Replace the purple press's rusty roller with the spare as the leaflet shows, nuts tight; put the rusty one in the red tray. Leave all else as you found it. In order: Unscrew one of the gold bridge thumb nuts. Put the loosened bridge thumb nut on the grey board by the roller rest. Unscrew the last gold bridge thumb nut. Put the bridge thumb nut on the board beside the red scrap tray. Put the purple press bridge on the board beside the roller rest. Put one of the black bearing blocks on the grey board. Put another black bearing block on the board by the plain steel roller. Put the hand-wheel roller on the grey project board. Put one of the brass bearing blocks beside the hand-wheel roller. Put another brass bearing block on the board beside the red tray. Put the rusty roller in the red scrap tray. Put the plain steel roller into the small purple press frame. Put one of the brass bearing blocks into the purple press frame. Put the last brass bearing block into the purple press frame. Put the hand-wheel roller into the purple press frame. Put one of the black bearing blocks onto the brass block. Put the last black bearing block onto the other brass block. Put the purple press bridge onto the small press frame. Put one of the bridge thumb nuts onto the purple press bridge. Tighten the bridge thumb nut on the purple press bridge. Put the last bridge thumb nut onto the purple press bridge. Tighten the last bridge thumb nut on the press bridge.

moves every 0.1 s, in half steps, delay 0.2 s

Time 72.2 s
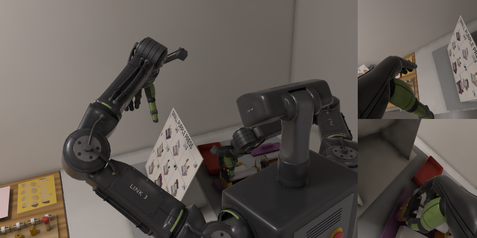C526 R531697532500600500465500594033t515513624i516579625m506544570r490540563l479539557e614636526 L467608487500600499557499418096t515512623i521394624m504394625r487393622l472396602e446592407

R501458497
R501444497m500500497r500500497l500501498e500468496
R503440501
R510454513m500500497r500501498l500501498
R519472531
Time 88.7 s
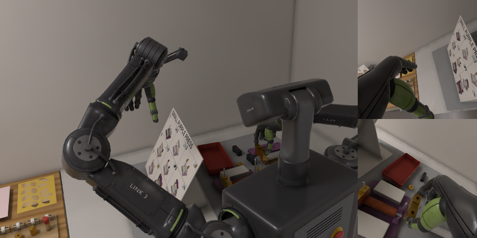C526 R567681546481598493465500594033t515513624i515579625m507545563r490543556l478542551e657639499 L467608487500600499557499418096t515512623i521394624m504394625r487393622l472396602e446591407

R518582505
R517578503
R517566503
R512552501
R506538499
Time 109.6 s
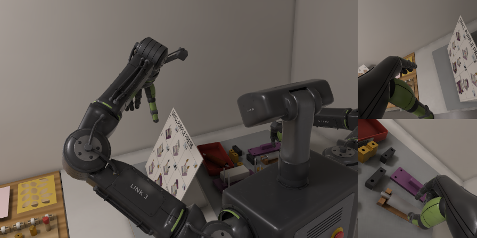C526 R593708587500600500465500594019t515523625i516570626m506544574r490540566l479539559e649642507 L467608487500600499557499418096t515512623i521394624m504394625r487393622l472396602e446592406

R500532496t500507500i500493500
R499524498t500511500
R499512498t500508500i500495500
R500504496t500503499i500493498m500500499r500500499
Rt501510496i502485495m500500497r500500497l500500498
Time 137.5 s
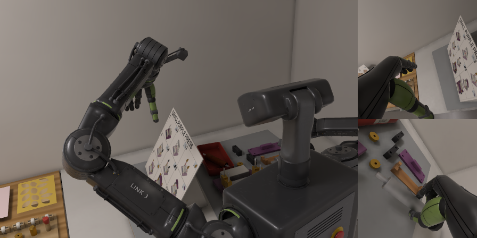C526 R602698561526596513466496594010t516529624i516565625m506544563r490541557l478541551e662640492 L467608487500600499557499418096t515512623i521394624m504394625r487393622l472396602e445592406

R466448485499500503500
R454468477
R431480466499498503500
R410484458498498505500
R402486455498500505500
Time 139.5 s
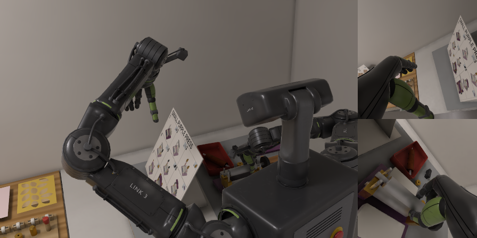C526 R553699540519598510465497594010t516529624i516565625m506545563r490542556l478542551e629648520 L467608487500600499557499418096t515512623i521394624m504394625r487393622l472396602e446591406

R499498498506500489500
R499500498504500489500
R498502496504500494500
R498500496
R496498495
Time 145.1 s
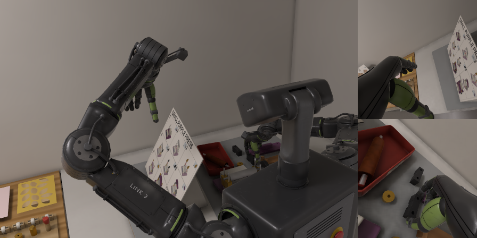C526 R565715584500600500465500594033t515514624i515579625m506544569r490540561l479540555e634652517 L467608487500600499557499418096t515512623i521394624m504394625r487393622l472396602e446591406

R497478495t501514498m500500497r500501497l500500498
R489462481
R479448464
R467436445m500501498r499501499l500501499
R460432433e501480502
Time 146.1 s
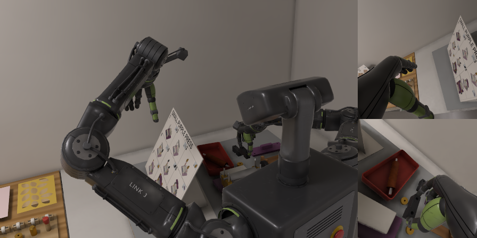C526 R553693566500600500465499594033t515514624i515579625m506545563r490542556l478541551e635645518 L467608487500600499557499418096t515512623i521394624m504394625r487393622l472396602e445591406

R445478411
R444494409
R444498409
R454502425
R466504445
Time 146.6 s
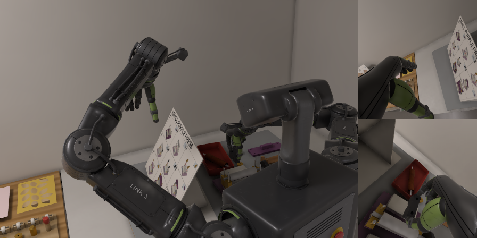C526 R539684544500600500465500594033t515514624i515579625m506545563r490543556l478541551e624643523 L467608487500600499557499418096t515512623i521394624m504394625r487393622l472396602e446591406

R484504470
hold
R501498497
hold
hold
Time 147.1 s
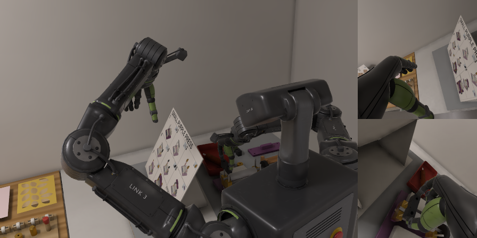C526 R531686532500600500465500594033t515514624i515579625m506545563r490543556l478541551e615644526 L467608487500600499557499418096t515512623i521394624m504394625r487393622l472396602e446591406

R498496501
R499496503499502503500
R500500500
R501506497
R501508497
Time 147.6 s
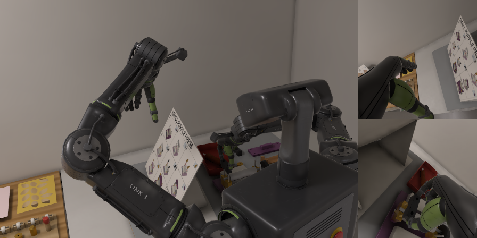C526 R531685533499600500465500594033t515514624i515579625m506545563r490543556l478541551e615644526 L467608487500600499557499418096t515512623i521394624m504394625r487393622l472396602e446591406

R499506498
R499506498t500514498
R501506497
hold
R501500497
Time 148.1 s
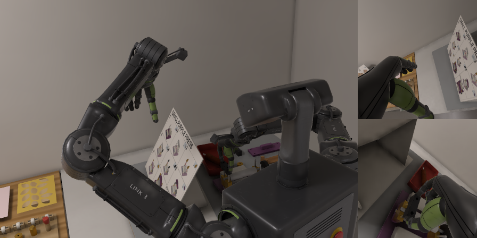C526 R531688533499600499466500594033t515514624i515579625m506545563r490543556l478541551e615645526 L467608487500600499557499418096t515512623i521394624m504394625r487393622l472396602e446591406

hold
hold
R501508497
R501520497
R499526498
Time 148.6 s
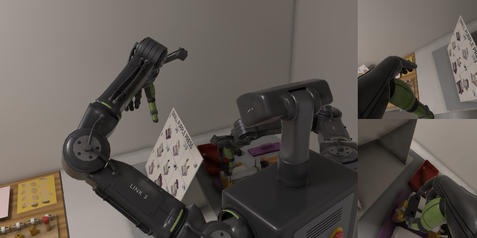C526 R531689533499600500466500594033t514514624i515579625m506545563r490543556l478541551e615646526 L467608487500600499557499418096t515512623i521394624m504394625r487393622l472396602e446591406

R499526498
R501520497
R501512497t500510499i501490499
R499504498t500503500i500497500
R499502498t500499500i500501500
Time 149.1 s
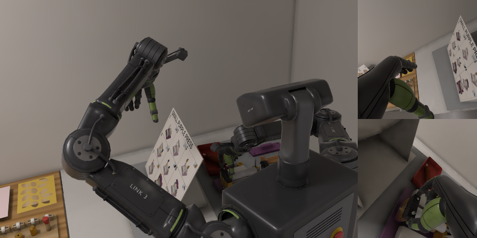C526 R531695533499600499466500594033t514514624i515579625m506545563r490543556l478541551e615649525 L467608487500600499557499418096t515512623i521394624m504394625r487393622l472396602e446591406

Rt500497500i500503500
Rt500496500i500504500
R501498497
Rm500499503r500499502l500499502
Rt501499500m500500506r500496503l500499504
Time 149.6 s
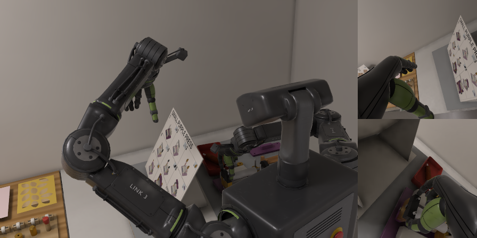C526 R531696533499600500466500594039t514510624i515583625m506545563r490543556l478541551e615649525 L467608487500600499557499418096t515512623i521394624m504394625r487393622l472396602e446591406

Rm500500507r500499505l500499503
R501490497m500500506r500499503l501499505
R501478497m500499505r500501505
R501466497m500499504l501499504
R501458497r500501503l500500502
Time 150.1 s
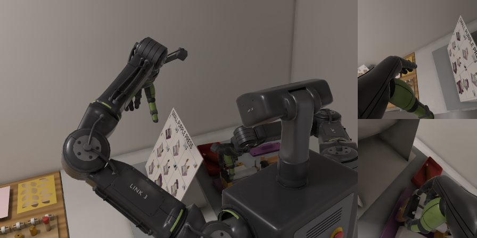C526 R531695532499600499466500594040t515508624i515584625m506544571r490541561l479540556e615649525 L467608487500600499557499418096t515512623i521394624m504394625r487393622l472396602e446591406

R503460507r500500502
R506466522l500500501
R512478545
R520488570r500499501
R527496587502500499500
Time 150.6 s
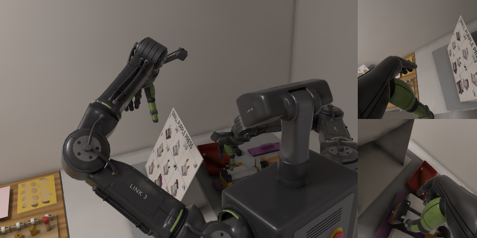C526 R532686536499600499466500594040t515508624i515584625m506543574r490541565l479539559e616645525 L467608487500600499557499418096t515512623i521394624m504394625r487393622l472396602e446591406

R528500593
R528506593
R527518591
R525528587
R525534587
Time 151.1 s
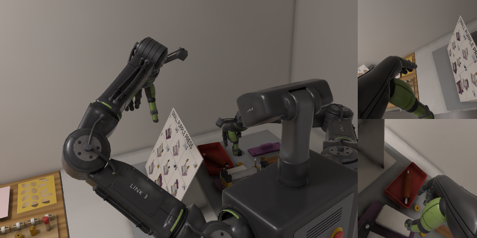C526 R539687561499600499466500594040t515508624i515584625m506543574r490540566l479539560e623644523 L467608487500600499557499418096t515512623i521394624m504394625r487393622l472396602e446591406

R525536587
R525536586
R522536585
R522536585502500499500
R521536578
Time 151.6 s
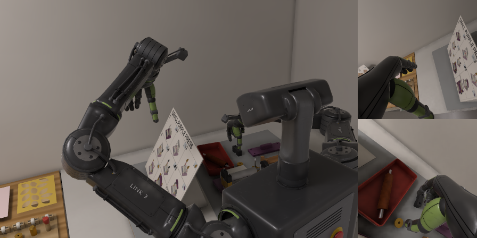C526 R547697586499600499466500594040t515508624i515584625m506543574r490540566l479539560e622648523 L467608487500600499557499418096t515512623i521394624m504394625r487393622l472396602e446591406

R518536562
R511534543
R504536522
R501528506
hold
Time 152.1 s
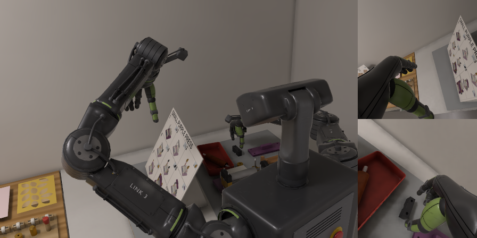C526 R552707603500600499465501594040t515508624i515584625m506543574r490540566l479539560e614652525 L467608487500600499557499418096t515512623i521394624m504394625r487393622l472396602e446591406

R501500497
hold
hold
R498514496500498500500
R500530496t500506500i500495500
R501526497t500511500
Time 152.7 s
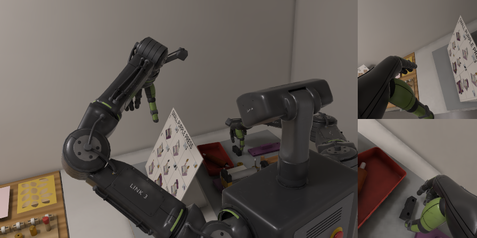C526 R552710604500600500465500594040t515508624i515584625m506543574r490540566l479539560e612653525 L467608487500600499557499418096t515512623i521394624m504394625r487393622l472396602e446591406

R499512498i500495500
Rt500499500i501499500
R500500496t500502500i501493500r500500499l500500499
Rt501507499i501488499m500500497r500500497l500500497
Rt501512499i501486499l501500497
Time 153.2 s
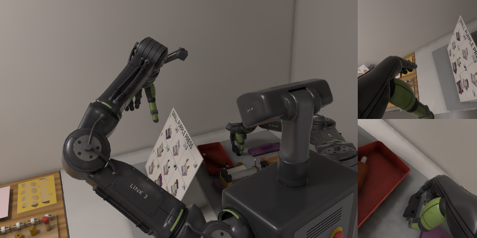C526 R552715604500600500465500594033t515514625i514582625m506543574r490540566l479539560e612655525 L467608487500600499557499418096t515512623i521394624m504394625r487393622l472396602e446591406

Rm500500497r500500497
Rt501514498i501486498m500500497r500500497l501501497
Rm500500497
R499494498m500500497r500500497
R499490498m500500497r500500497l500500498
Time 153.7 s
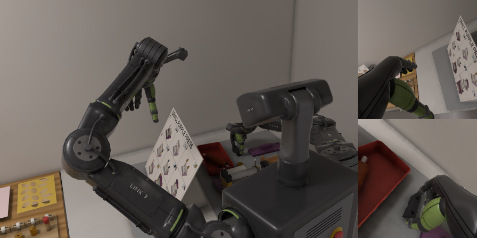C526 R552715604500600500465500594033t515513624i515579625m506543570r490540562l479539556e612655525 L467608487500600499557499418096t515512623i521394624m504394625r487393622l472396602e446591406

R499484498
R499478494m500500497r500501498l500500498
R503466479
R507456459
R512448437m500501498r499501499l500501499
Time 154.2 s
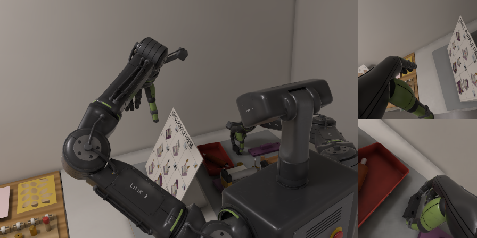C526 R552713604500600500465500594033t515513624i515579625m506543566r491540558l479540553e612654525 L467608487500600499557499418096t515512623i521394624m504394625r487393622l472396602e446591406

R515446418
R518444410
R517444408m500501499r500501499l500501499
R515444409
R515446409
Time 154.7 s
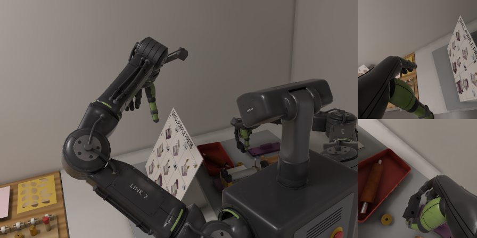C526 R555700587500600501465499594033t515513624i515579625m506544563r490542557l478541552e628649521 L467608487500600499557499418096t515512623i521394624m504394625r487393622l472396602e446591406

R515446409e543472478
R517450408e538474478
R518468406
R516486406
R513498419
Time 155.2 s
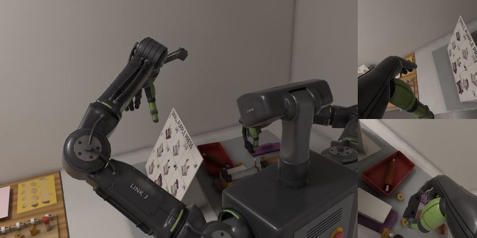C526 R559686562499600501465499594034t515513624i515579625m506545562r490542556l478542551e641643514 L467608487500600499557499418096t515512623i521394624m504394625r487393622l472396602e446592406

R510504440
R504504467
hold
hold
hold
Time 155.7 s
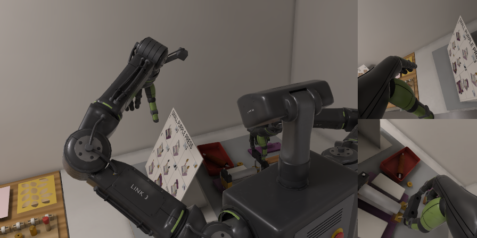C526 R563686544499600500465499594034t515513624i515579625m506545562r490542556l478542551e647642509 L467608487500600499557499418096t515512623i521394624m504394625r487393622l472396602e446592407

hold
R498498496500502500500
R498502496
R498504496
R501506497
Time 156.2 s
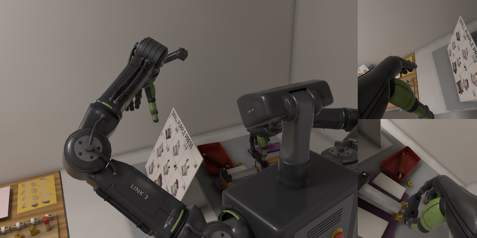C526 R562686544500600500465500594034t515513624i515579625m506545562r490542556l478542551e647642509 L467608487500600499557499418096t515512623i521394624m504394625r487393622l472396602e446592407

R501506497
R501506497
R498506496
R498506496
hold
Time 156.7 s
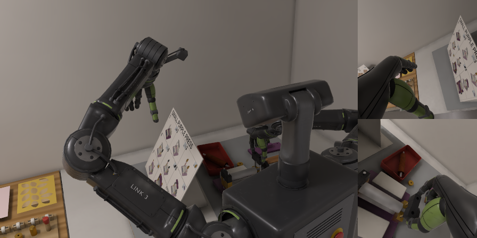C526 R562688544500600500466500594034t515513624i515579625m506545562r490542556l478542551e647643509 L467608487500600499557499418096t515512623i521394624m504394625r487393622l472396602e446592407

hold
R501498497
hold
R499500498
R498508496
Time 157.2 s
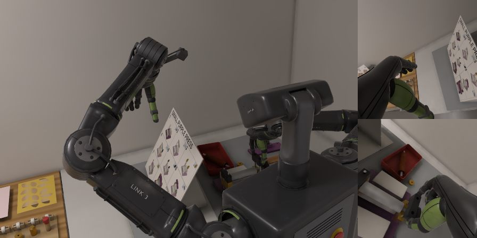C526 R562689544500600500466500594034t515513624i515579625m506545562r490542556l478542551e647643509 L467608487500600499557499418096t515512623i521394624m504394625r487393622l472396602e446592407

R498518496
R499526498
R499528498
R498518496
R498510496t501511499i501490499
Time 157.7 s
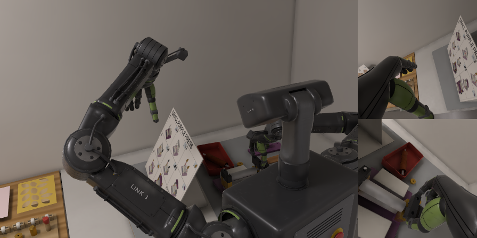C526 R562693544500600500466500594034t515513624i514579625m506545562r490542556l478542551e647644509 L467608487500600499557499418096t515512623i521394624m504394625r487393622l472396602e446592407

R498504496t500504500i500497500
R499502498t500499500i500501500
Rt500497500i500503500
Rt500495500i500505500
Ri500504500
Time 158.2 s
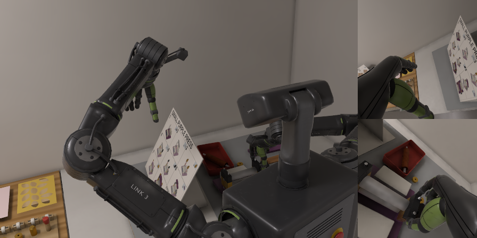C526 R562697544500600500466500594035t514512624i514580625m506545562r490542556l478542551e647645509 L467608487500600499557499418096t515512623i521394624m504394625r487393622l472396602e446592407

R500498496t500498500m500499502r500499501l500499501
R500496496t501500500m500499506r500497503
R501484497t501501500i501501500m500500507r500498506l501498505
R501470497m500500506l501499503
R501458497m500500506l501499506
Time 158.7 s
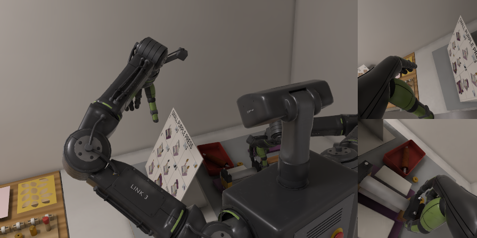C526 R562697544500600500466500594041t514508624i514584625m506544565r490541557l478541552e647645509 L467608487500600499557499418096t515512623i521394624m504394625r487393622l472396602e446592407

R500452500t500506500i500494500m500499505r500500505l500499505
R504458514t500512500i500488500
R510470531t500512500i500488500
R522488556t500510500i500488500
R530502579502500499500t500509500i500495500
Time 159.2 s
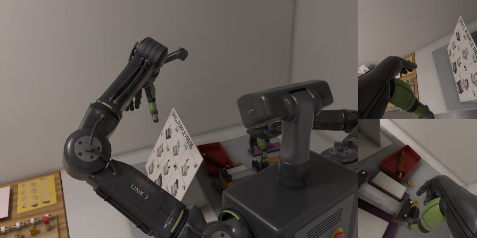C526 R563687546500600500466500594033t515513624i515579625m506543574r490540565l478539559e647643509 L467608487500600499557499418096t515512623i521394624m504394625r487393622l472396602e446592407

R533516589t500508500i500495500
R533524590t500499500
R533528589t500503499i501491499m500500499r500501499l501500499
R532530587t500501500i500498500m500501500r500501500l501500500
R532530587t500507499i500495499m500500499r500500499l500500499e479504516
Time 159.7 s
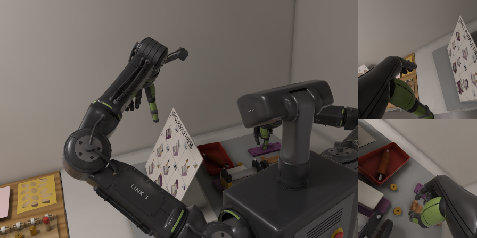C526 R571689567500600500466500594014t515526624i515568626m506543574r490540566l478539560e648643509 L467608487500600499557499418096t515512623i521394624m504394625r487393622l472396602e446592407

R532530587t499500500i499500500m500500501r500500501l500500501e475504518
R533528589t500504499i500494499m500500499r500500499l500500499
R531530585t500499501i500502501m500500501r500500501l500500501
R526530574
R521530559
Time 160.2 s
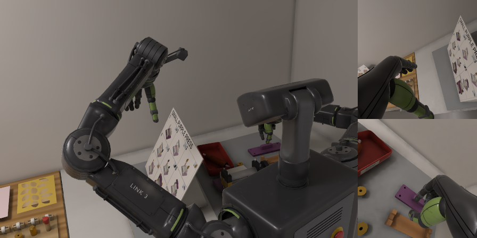C526 R581698591500600499465501594009t515529624i515563625m506543574r490540566l479539559e641645513 L467608487500600499557499418096t515512623i521394624m504394625r487393622l472396602e446591406

R512532536
R505532515
R501520502
R499504498
hold
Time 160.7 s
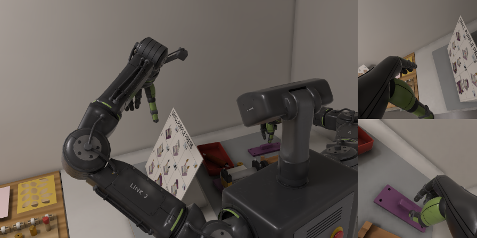C526 R586707606500600500465500594011t515528625i516565626m506543574r490540566l478539560e633649518 L467608487500600499557499418096t515512623i521394624m504394625r487393622l472396602e446591406

hold
R498500496500504500500
R498506496500510500500
R498516496500508500500
R496524497500504500500t500506500i500494500
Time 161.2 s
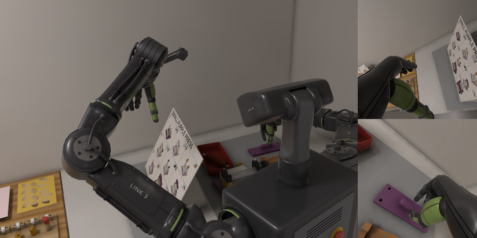C526 R586709606500600500468500595011t515528625i516565626m506543574r490540566l478539560e633650518 L467608487500600499557499418096t515512623i521394624m504394625r487393622l472396602e446591406

R498522496
R499512498t500506500i500493500
Rt500502499i500497499
Rt500508497i501492497m500500499r500500499l500500499
Rt501514495i502486495m500500497r500500497l501500497
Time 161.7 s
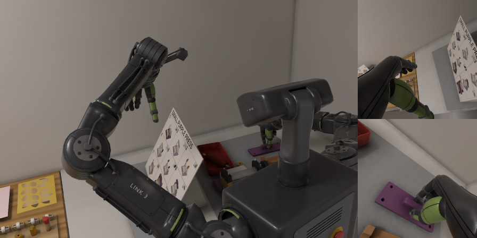C526 R585714606500600500471500596004t515532625i515560626m506543574r490540566l478539560e632651519 L467608487500600499557499418096t515512623i521394624m504394625r487393622l472396602e446591406

Rt501518494i503482493
Rt502518494m500500497r500500497l501501497
Rm500500497r500500497l501500497
Rm500500497r500500497
R500494496m500500497r500500497l500500498
R500488496m500500497r500500497l500500498
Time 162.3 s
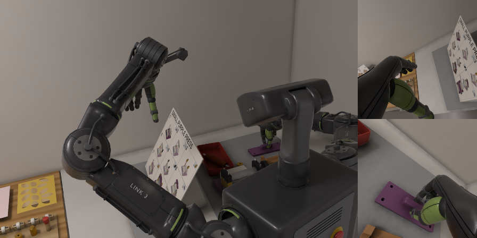C526 R585714606500600500471500596003t515534624i516559625m506544571r490540562l479540556e632651519 L467608487500600499557499418096t515512623i521394624m504394625r487393622l472396602e446591406

R499482498
R497476495m500500497r500501497l500501498
R488466479
R480454461m500500497
R467446438500498500500
